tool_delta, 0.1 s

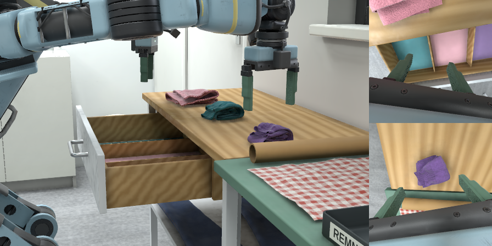R 185 207 1105, 0 100 0, 85 0 53, 110. L -114 212 1552, -2 100 -2, -13 -3 -99, 70. Base. Camera 1085, 0 22 97, 100 0 0

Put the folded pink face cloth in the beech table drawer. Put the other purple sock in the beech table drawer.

R500500500 L538464487502501474504
